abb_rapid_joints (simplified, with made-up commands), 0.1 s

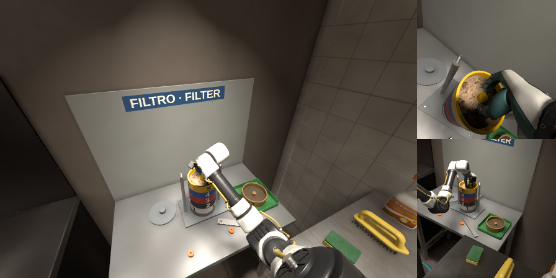R joints 20 29 102 22 -84 15, 518 -394 235, 0 0 -100, 98 -18 0, 39, tips 15 20 124, 24 74 125, 6 74 125, -10 40 62, -22 39 58. Torso joints 444. Base. Camera 62 -62 790, 66 -54 -52, -63 -78 0
MoveAbsJ [19.6,29.0,101.9,21.6,-84.2,14.5], v10, fine, tool0;
g_MoveTo 38.8;
Set_thumb [15.0,19.9,124.1];
Set_index [24.1,73.8,125.3];
Set_middle [6.5,73.6,125.0];
Set_ring [-9.9,40.2,61.8];
Set_little [-21.6,39.2,57.6];
Set_torso [443.9];
Set_base [0.0,0.0,0.0];

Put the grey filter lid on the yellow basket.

MoveAbsJ [21.6,29.3,103.7,22.1,-87.9,15.0], v150, fine, tool0;
g_MoveTo 45.3;
Set_thumb [15.3,16.4,124.1];
Set_index [24.1,76.6,125.2];
Set_middle [6.4,76.9,124.9];
Set_ring [-10.0,40.2,63.5];
Set_little [-21.6,39.3,59.2];
Set_base [-0.1,-0.2,0.0];
